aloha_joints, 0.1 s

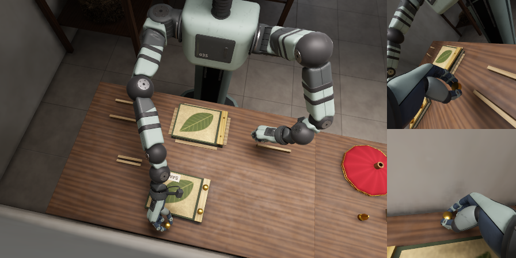R joints 90 5 64 43 28 12 1, 759 -37 45, 35 56 -75, 84 -54 0, 8, tips 13 25 105, 13 54 105, 6 37 55, -8 34 50. L joints 140 8 -31 113 -58 -43 -101, 379 245 93, 1 0 -100, 25 97 0, 14, tips 12 -26 104, 19 -53 105, 5 -52 105, -8 -36 47. Torso joints 678. Base. Camera 802 45 1020, -40 -6 -91, -21 98 2
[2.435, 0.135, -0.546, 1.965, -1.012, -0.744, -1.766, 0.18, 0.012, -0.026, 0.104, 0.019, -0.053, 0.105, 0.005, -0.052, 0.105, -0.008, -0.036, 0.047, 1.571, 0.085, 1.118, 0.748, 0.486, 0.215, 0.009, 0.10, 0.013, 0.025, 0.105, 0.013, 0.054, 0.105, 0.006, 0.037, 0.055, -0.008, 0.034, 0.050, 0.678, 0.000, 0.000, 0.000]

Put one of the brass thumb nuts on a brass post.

[2.436, 0.135, -0.546, 1.966, -1.012, -0.743, -1.766, 0.00, 0.014, -0.040, 0.099, 0.018, -0.045, 0.103, 0.005, -0.046, 0.103, -0.008, -0.035, 0.047, 1.571, 0.084, 1.118, 0.748, 0.485, 0.214, 0.009, 0.00, 0.013, 0.032, 0.103, 0.014, 0.046, 0.103, 0.005, 0.037, 0.055, -0.008, 0.035, 0.049, 0.678, 0.000, 0.000, 0.000]
